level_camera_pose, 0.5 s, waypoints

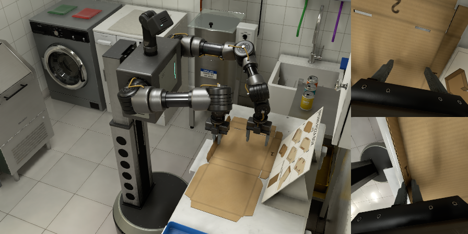R 164 1263 1422, 1 100 0, 91 -1 -41, 12. L 360 1254 1403, -1 100 -3, 91 0 -41, 82. Base. Camera 1290, -2 61 79, 100 3 0
R541816606501600500591499459012 L590813601499600497591500459082 B500500500

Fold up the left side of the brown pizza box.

R541816605500600500591500460001 L610815606493598484591500459010
